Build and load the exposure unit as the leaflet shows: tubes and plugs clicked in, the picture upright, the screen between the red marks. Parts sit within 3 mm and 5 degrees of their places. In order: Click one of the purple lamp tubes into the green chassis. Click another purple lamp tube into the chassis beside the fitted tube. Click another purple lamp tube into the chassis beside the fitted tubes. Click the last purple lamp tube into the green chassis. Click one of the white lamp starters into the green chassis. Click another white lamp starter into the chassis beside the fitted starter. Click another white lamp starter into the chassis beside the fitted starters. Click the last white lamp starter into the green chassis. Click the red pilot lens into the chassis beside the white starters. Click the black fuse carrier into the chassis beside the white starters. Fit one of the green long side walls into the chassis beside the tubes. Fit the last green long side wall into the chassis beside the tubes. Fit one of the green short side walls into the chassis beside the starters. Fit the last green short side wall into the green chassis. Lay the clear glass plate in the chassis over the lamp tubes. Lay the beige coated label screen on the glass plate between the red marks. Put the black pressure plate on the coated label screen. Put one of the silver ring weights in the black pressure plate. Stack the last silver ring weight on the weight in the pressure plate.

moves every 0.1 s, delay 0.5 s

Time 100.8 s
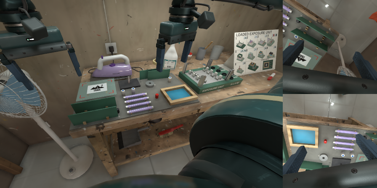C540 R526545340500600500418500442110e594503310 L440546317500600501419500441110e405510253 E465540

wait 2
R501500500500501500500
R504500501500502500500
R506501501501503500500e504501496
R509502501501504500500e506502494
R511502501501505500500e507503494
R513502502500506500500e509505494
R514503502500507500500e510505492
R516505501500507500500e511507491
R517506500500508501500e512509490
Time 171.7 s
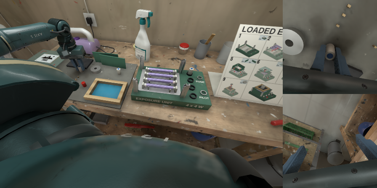C550 R613569228500600500459500591110e614536157 L415601378501600501400501493019e390537307 E536550

L555491490
L556494489499499500500
L556494488
L556494489
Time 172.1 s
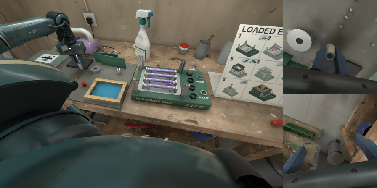C550 R613569228500600500459500591110e614536157 L421593377501600501400501493019e391536308 E536550

L555494489
Re499500500 L555494489e525499525
L555494489e528497526
L556494490500499499500
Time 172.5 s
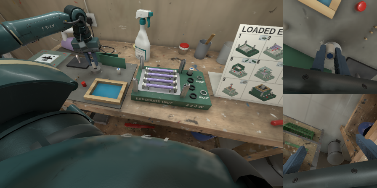C550 R613569228500600500459500591110e614536157 L444589372500600500400500493019e396537316 E536550

L556495489
L556494489
L555493489500500500500
L555494489
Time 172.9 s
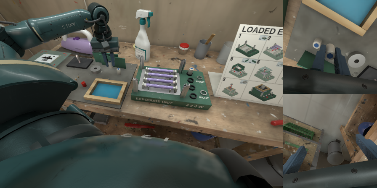C550 R613569228500600500459500591110e614536157 L467586368500600500400500493019e407537326 E536550

L555494489500499500500e546494517
L555494489
L556493489
L556494489
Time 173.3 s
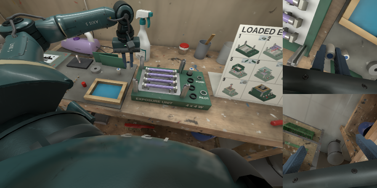C550 R613569228500600500459500591110e614536157 L490584363501600500400501492019e423537337 E536550

L555494490
L555494489
L556494489501499499500
L556496489
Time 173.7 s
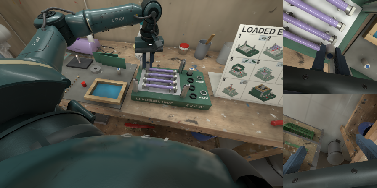C550 R613569228500600500459500591110e614536157 L513581358500600499400500491019e443535343 E536550

L554499490
L545511491
L533523494
L518526497
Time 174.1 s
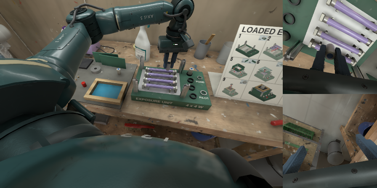C550 R613569228500600500459500591110e614536157 L534579354500600499400500491019e460534344 E536550

L507520499
L501512500
L500507500
hold
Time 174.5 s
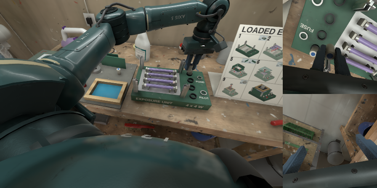C550 R613569228500600500459500591110e614536157 L555579350500600500401500490019e481534341 E536550

L500501500
hold
hold
L499504500
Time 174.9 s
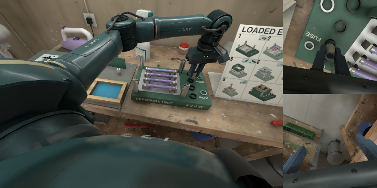C550 R613569228500600500459500591110e614536157 L560588349501600500401501490019e485538339 E536550

L499509500
L499512501
L500512500
L500513500
L500514500
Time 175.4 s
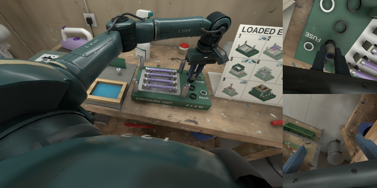C550 R613569228500600500459500591110e614536157 L560589349501600500401501490019e485538339 E536550

L500515499
L500514499
L500509499
L500504499
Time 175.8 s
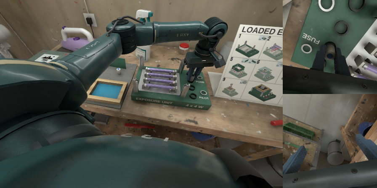C550 R613569228500600500459500591110e614536157 L560592350501600500401501490019e485540339 E536550

L500500499
L500498499
L500497499
hold
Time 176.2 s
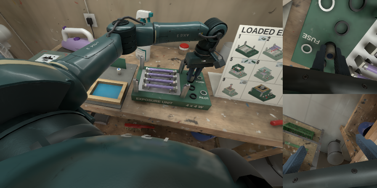C550 R613569228500600500459500591110e614536157 L560592350501600500401501490019e485540340 E536550

hold
L500498499499500500514
L500499499
hold
L500500501
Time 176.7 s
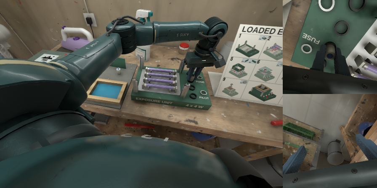C550 R613569228500600500459500591110e614536157 L560592349501600500401501490019e485540339 E536550

L499490501
L498477501
L492463502
L484456504500500500504
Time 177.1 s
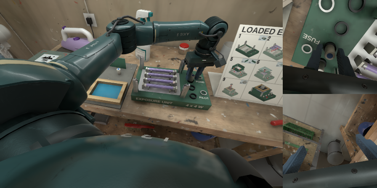C550 R613569228500600500459500591110e614536157 L560592349501600499401501490033e485540339 E536550

L472459508
L461469510
L452482513
L449492513500501501500
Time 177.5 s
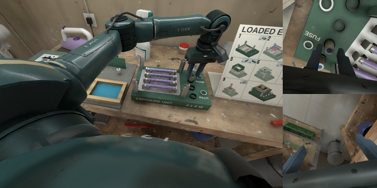C550 R613569228500600500459500591110e614536157 L559586349501600499401501490033e485538339 E536550

L447499514
L447501514
L447503514e449501498
L447502514499501500500
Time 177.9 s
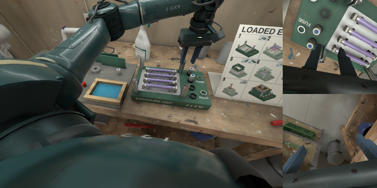C550 R613569228500600500459500591110e614536157 L544570354501600500401501490037e470530343 E536550

L447502514
L447502514500501501500
L447503514
L447503514500501501500
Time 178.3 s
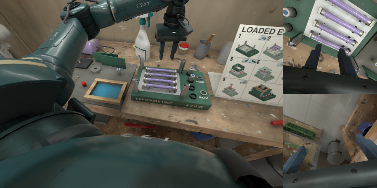C550 R613569228500600500459500591110e614536157 L525570359501600500400501491037e455531344 E536550

L447504514
L448508514
L452518512500501500500
L459529510
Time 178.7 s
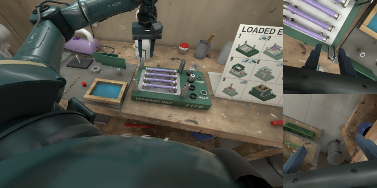C550 R613569228500600500459500591110e614536157 L503571364500600500400500492037e435532341 E536550

L471536507
L482537505
L492529503
L497520501
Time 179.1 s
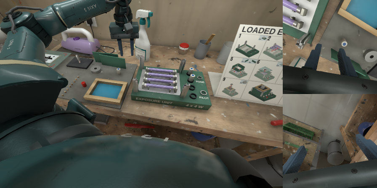C550 R613569228500600500459500591110e614536157 L479575371500600500400500493037e415535333 E536550

L500511500
L500506500
hold
hold
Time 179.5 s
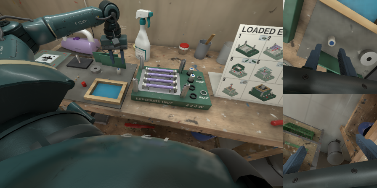C550 R613569228500600500459500591110e614536157 L470588373500600500400500494037e410538329 E536550

hold
L500506498500500500496
L499512497
L499517498
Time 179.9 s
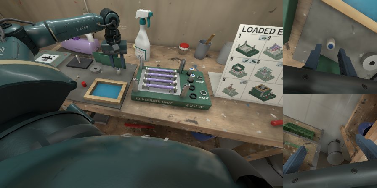C550 R613569228500600500459500591110e614536157 L470592373500600500400500494037e409539328 E536550

L500516499
L500514500
L500510500
L500506500
hold
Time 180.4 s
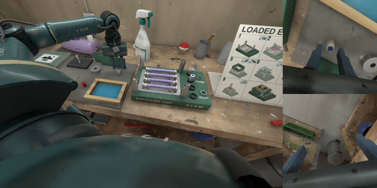C550 R613569228500600500459500591110e614536157 L469595372500600500400500494033e408540328 E536550

hold
L500500500501500499467
hold
L500500500500500500500
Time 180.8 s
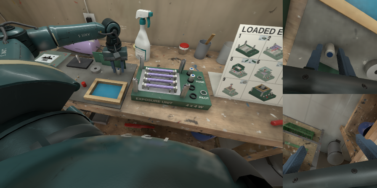C550 R613569228500600500459500591110e614536157 L469600372500600500400500494033e408540328 E536550

hold
hold
hold
hold
